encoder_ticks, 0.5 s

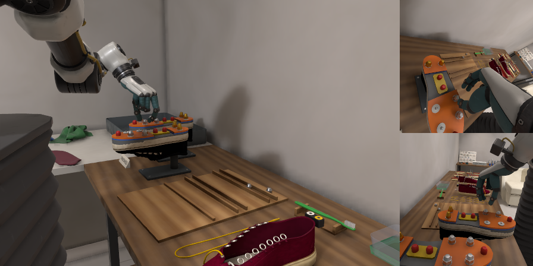R joints 57 -5 39 -36 -113 113, 575 -285 213, 0 1 -100, -47 -88 -1, 26, tips 17 24 125, 24 65 125, 7 66 125, -10 40 66, -22 39 60. Torso joints 419. Base. Camera -497 -360 418, 97 -9 -24, -10 -100 -1
2697,1995,2491,1638,765,3332,26,17,24,125,24,65,125,7,66,125,-10,40,66,-22,39,60,419,0,0,2048

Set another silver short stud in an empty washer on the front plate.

2500,2128,2887,1712,842,2842,22,15,29,124,24,65,125,7,66,125,-10,40,66,-21,39,60,419,0,0,2048
